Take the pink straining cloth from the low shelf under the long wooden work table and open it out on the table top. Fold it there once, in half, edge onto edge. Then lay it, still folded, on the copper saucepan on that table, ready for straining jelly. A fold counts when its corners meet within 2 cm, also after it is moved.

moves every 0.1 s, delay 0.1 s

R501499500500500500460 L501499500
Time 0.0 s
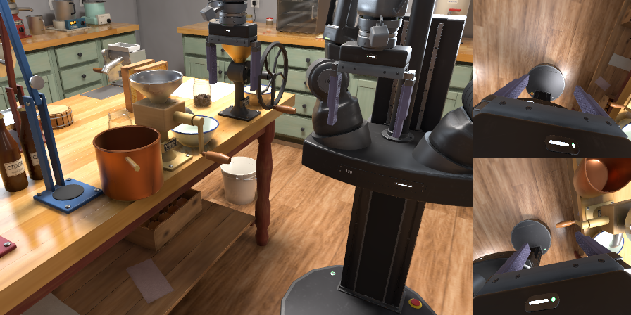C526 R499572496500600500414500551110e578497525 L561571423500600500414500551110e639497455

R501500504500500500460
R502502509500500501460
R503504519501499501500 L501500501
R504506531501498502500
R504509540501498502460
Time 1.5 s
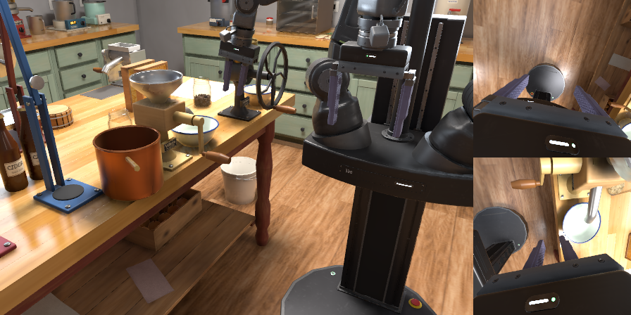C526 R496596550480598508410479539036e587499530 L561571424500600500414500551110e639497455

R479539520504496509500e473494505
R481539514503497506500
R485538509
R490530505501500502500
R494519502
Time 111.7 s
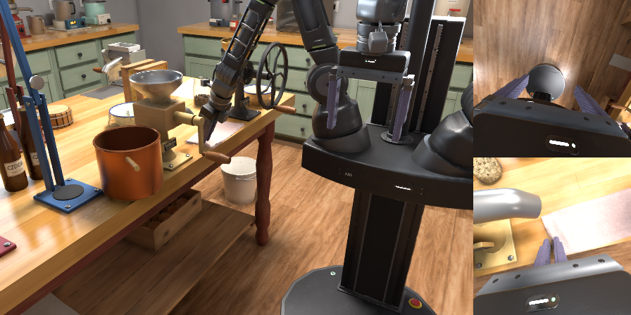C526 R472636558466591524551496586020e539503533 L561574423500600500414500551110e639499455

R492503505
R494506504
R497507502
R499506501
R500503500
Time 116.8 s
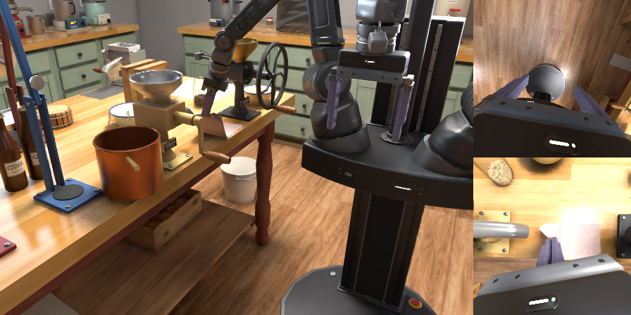C526 R475614574473595512522494597003e559501543 L561574423500600500414500551110e639499455

R494457518504483495500
R489461514506483497500
R484463510506484500500
R480464507506484501500
R478464504507483501500
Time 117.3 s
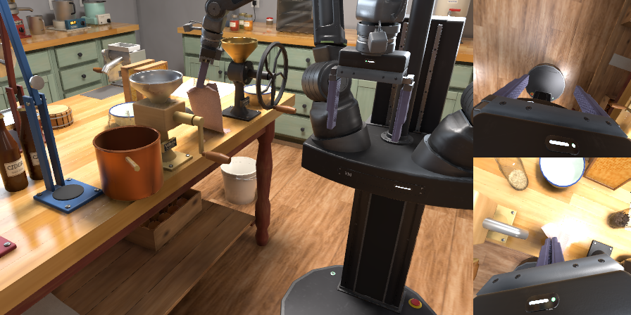C526 R467593582473595513490484598003e563503547 L561574423500600500414500551110e639499455

R477465501507483501500
R476468497507483501500
R475471493507483501500
R473474487506483502500
R470476481506484503500
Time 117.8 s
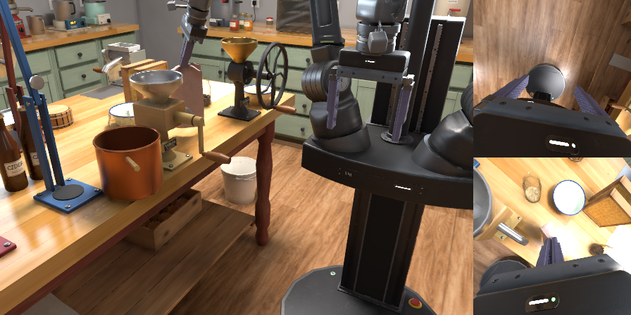C526 R452575578466593515458471586003e557503548 L561574424500600500414500551110e639499455

R469479475506484504500
R468483470506483504500
R468486466505483504500
R468488464505483504500
R469491463505484504500
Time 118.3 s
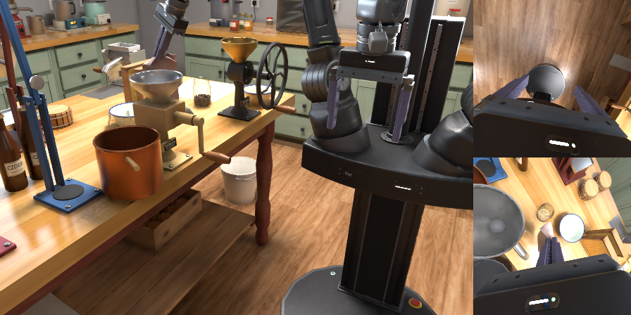C526 R433567561456589512436459565003e549503545 L561574423500600500414500551110e639499455

R469493462505485503500
R471497459502489502500
R472500457500493501500
R472503456499494500500
R473506455499495500500
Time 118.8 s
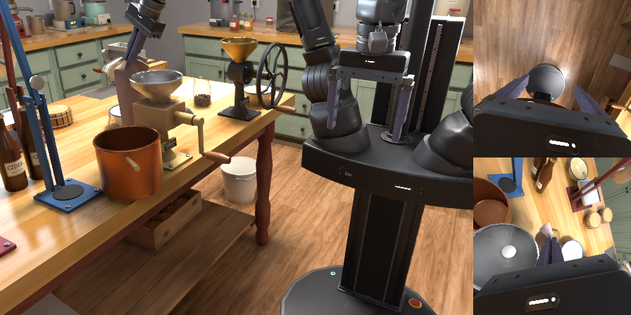C526 R418567540453588507427457552003e535504533 L561574423500600500414500551110e640499455

R475507455499495501500
R476507455498495501500
R477509455498495500500
R478512455498496499500
R480516455498497499500
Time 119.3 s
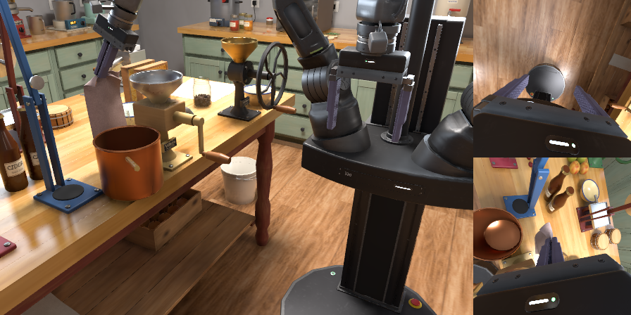C526 R403573513454589500422459547003e520510518 L561574423500600500414500551110e640499455

R485520456497498498500
R495520461498499498500
R506519468498500498500
R517517475499500498500
R525516481500500497500
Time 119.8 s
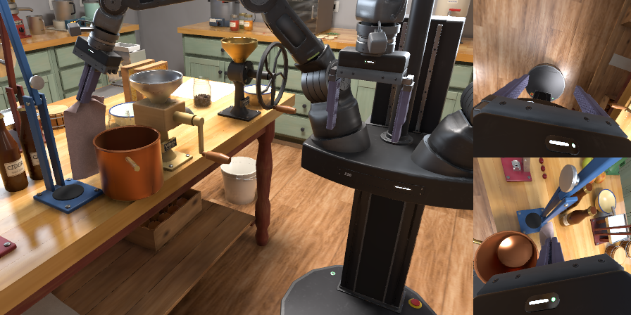C526 R404585494458591497419464547003e516515509 L561574423500600500414500551110e640499455

R528514484500500497500
R528513485500499497500
R527512486499499497500
R525511487499500497500
R525510487499500497500
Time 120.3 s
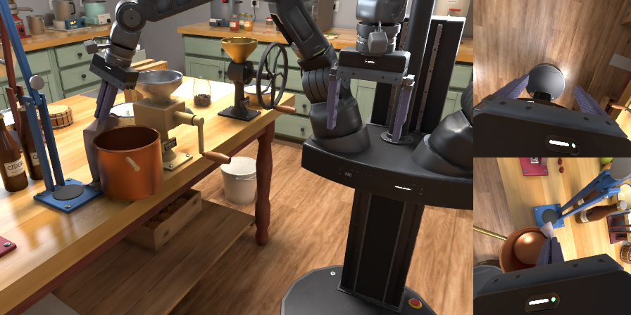C526 R417592487462592496418468547003e522510511 L561574423500600500414500551110e639499455

R524510487499500497500
R524509487498499497500
R524507487497499497500
R523505488496499498500
R521503489495499498500
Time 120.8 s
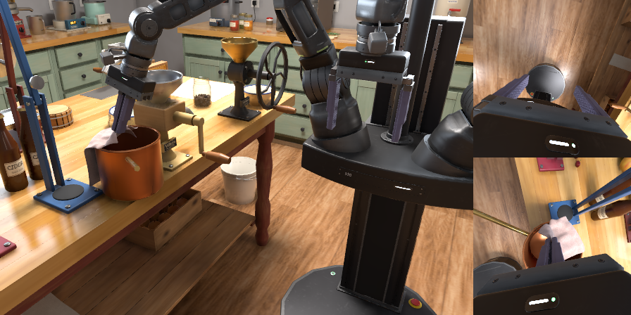C526 R429597479466594491416474548003e527507515 L561574423500600500414500551110e639499455

R521503489494499498500
R521502489494499499500
R518501491495499499500
R514500493496499498500
R509500496
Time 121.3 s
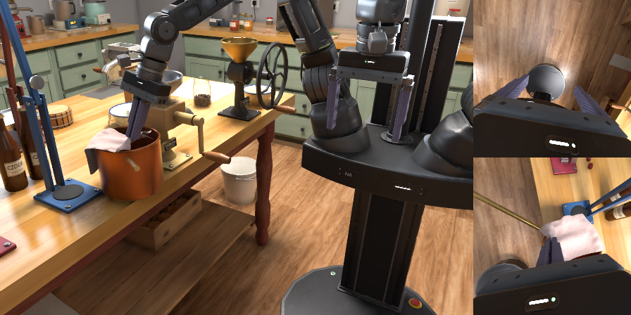C526 R438598474469593482415481548003e530505521 L561574423500600500414500551110e639499455

hold
hold
hold
hold
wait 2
R506499498
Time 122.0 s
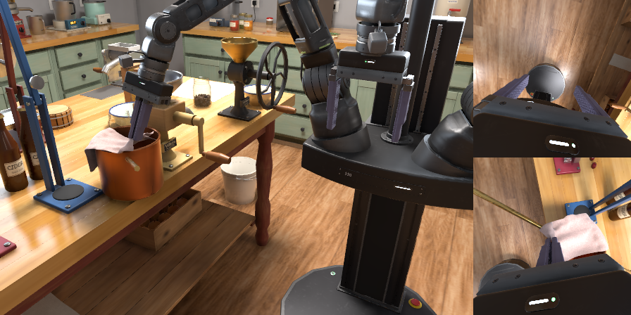C526 R438598474470593482414482548003e530505521 L561574423500600500414500551110e639499455

R510499495
R512500494
R512502495
R511503495
R509502496
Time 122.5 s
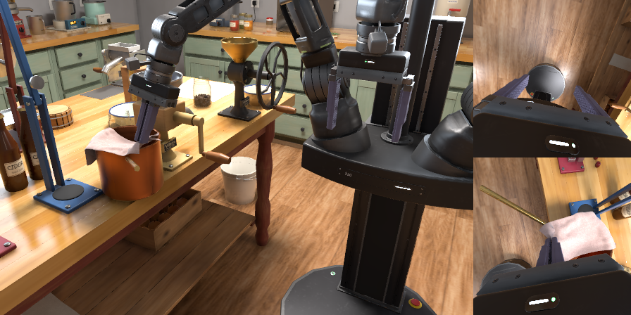C526 R443600471469593482414482548003e532504523 L561574423500600500414500551110e639499455

R506501498
hold
hold
R502499501
hold
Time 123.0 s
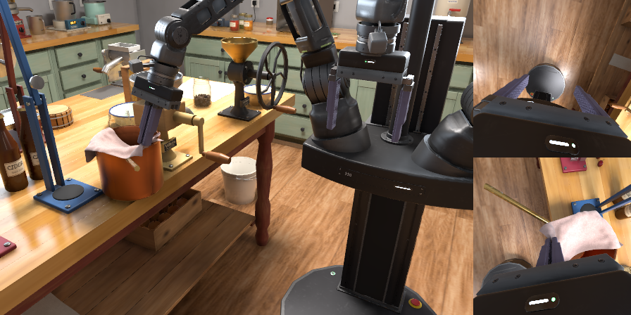C526 R445600470470593482414482548003e532504524 L561574423500600500414500551110e639499455

hold
hold
hold
hold
R501499499
R500500498
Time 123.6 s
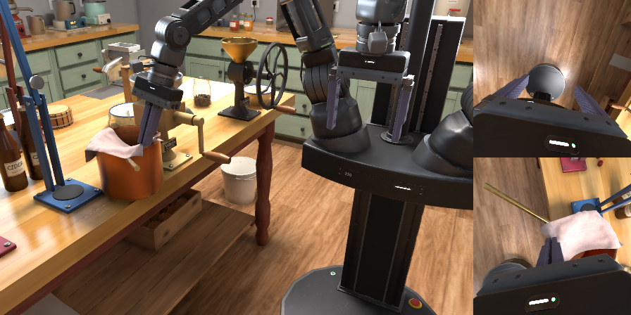C526 R445600470470593482414482548003e532504524 L561574423500600500414500551110e639499455

R500500497
R501499497499500501519
R503499498
R505499498
R505499498
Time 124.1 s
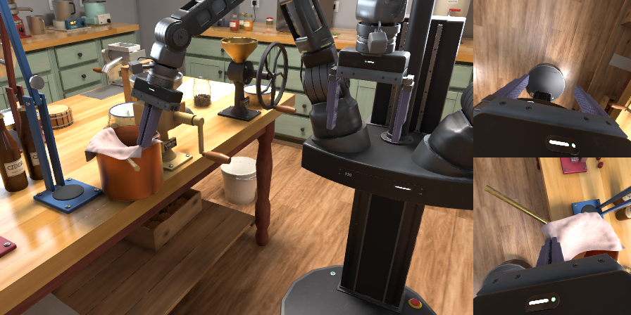C526 R445601469469593481415481549012e532504523 L561574423500600500414500551110e639499455

R505498498
hold
hold
hold
hold
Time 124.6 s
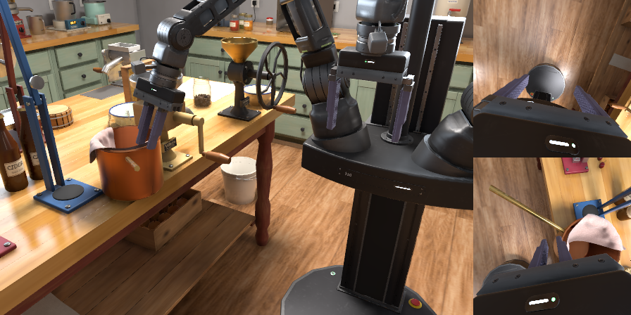C526 R446601468469593481414481548022e532504524 L561574423500600500414500551110e639499455

hold
hold
hold
hold
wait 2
R501497502502498500514
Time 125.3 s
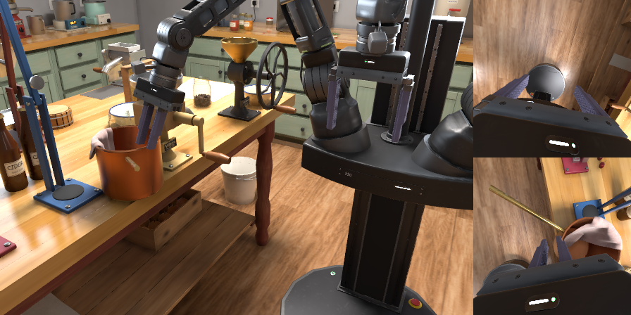C526 R446601468469593481414481548022e532504524 L561574423500600500414500551110e639499455

R499493503503496501500
R495489505505494501500
R490486510508491501500
R478489516509488501500
R468493522509487499500
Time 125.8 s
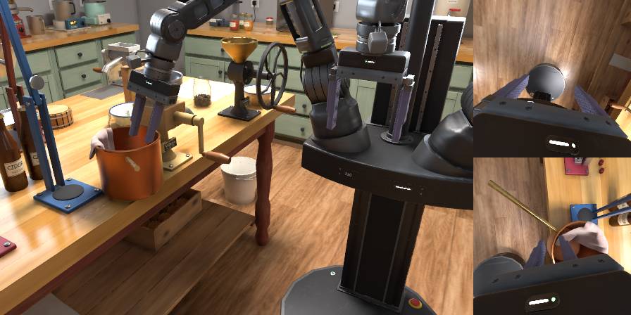C526 R440596472470595487409476533036e531505520 L561574423500600500414500551110e639499455

R462497525510487498500
R459498526510487499500e475517469
R460499526509487499500
R462499524509487499500
R469501519507491499500
